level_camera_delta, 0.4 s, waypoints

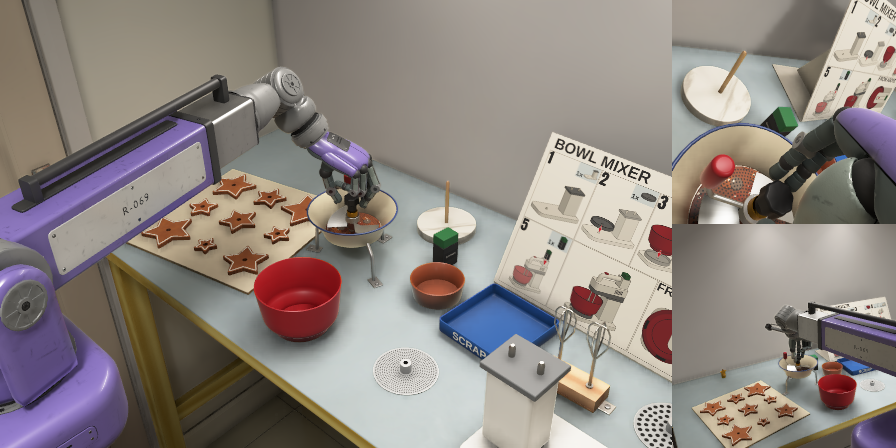R -11 694 1118, -1 100 1, 98 1 -18, 31, tips 15 24 122, 24 71 123, 6 71 123, -8 32 78, -18 32 70. Base. Camera 1683, -3 56 83, 100 5 0

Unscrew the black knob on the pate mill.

R501500501498601500500t500499500i499500500m500500500r500500499l500500500 B500500500
